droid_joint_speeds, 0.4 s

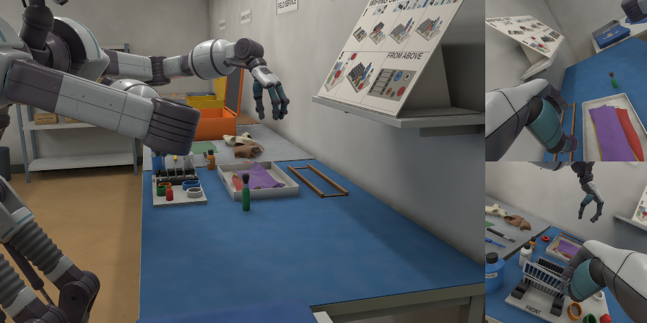R joints 101 -4 -99 133 25 -106 111, 342 285 130, 7 22 -97, 93 33 15, 0, tips 22 47 153, 30 66 154, 6 66 154. L joints 79 76 -43 106 99 -60 -24, 692 405 236, 8 -7 -99, -69 71 -10, 64, tips 21 -16 154, 29 -100 155, 6 -100 154. Torso joints 419. Base. Camera 847 -1097 455, -16 96 -25, 99 16 -2

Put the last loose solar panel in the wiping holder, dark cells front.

[-0.14, -0.03, -0.11, 0.00, -0.25, -0.05, -0.22, 1.00, 0.000, 0.000, 0.000, 0.000, 0.000, 0.000, 0.000, 0.000, 0.000, 0.08, -0.06, -0.05, 0.02, -0.20, -0.13, 0.30, 0.46, 0.000, 0.000, 0.000, 0.000, 0.000, 0.000, 0.000, 0.000, 0.000, -0.001, 0.000, 0.000, 0.000]
